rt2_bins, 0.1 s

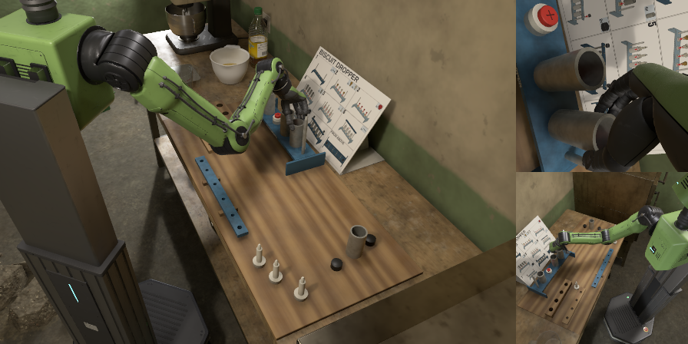R 517 -449 153, -36 -37 -86, 92 -30 -25, 44, tips 15 17 124, 24 78 126, 7 76 126, -10 41 66. Base. Camera -622 -697 969, 71 24 -66, 32 -95 0

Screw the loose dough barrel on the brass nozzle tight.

0 128 128 128 138 121 96 182 128 134 126 128 125 127 128 125 127 128 128 126 128 128 128
